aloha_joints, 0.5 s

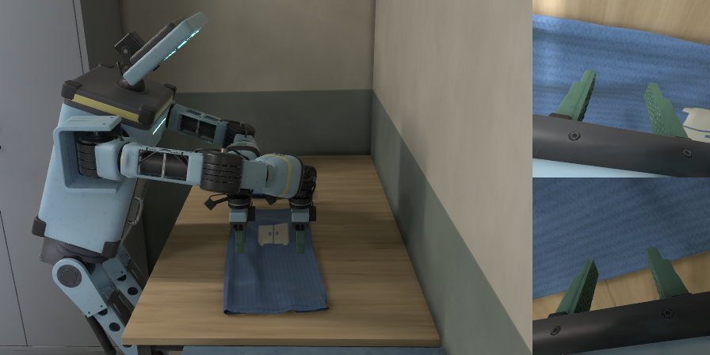R joints 109 21 -108 77 93 -72 -123, 553 -122 74, -1 0 -100, 2 100 0, 57. L joints 94 -6 -92 84 75 -87 91, 381 -123 76, -1 -1 -100, 1 100 -1, 57. Torso joints 457. Base. Camera 529 -1630 831, -4 94 -34, 100 3 -3
[1.646, -0.107, -1.610, 1.472, 1.308, -1.524, 1.582, 0.51, 1.898, 0.373, -1.880, 1.350, 1.626, -1.259, -2.153, 0.51, 0.457, 0.000, 0.000, 0.000]

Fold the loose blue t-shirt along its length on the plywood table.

[1.585, -0.114, -1.655, 1.427, 1.256, -1.464, 1.569, 0.51, 1.827, 0.348, -1.890, 1.293, 1.589, -1.212, -2.179, 0.51, 0.458, 0.000, 0.000, 0.000]
